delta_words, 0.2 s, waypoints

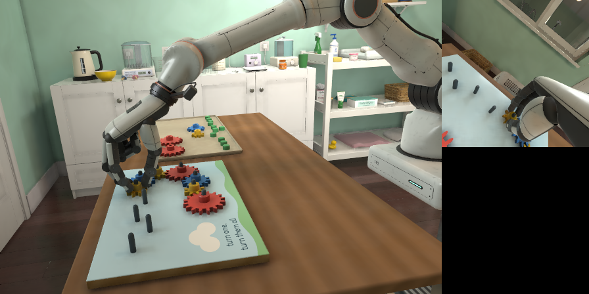R -206 300 692, -2 100 -1, -96 -2 -28, 16, tips 21 46 177, 34 84 178, 8 84 178, -14 61 79, -31 60 72. Base. Camera 348, -2 31 95, 100 5 0

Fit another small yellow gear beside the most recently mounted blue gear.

R right 0 open 5t500497500i500502500m500502500r499500500l501499500 B500500500
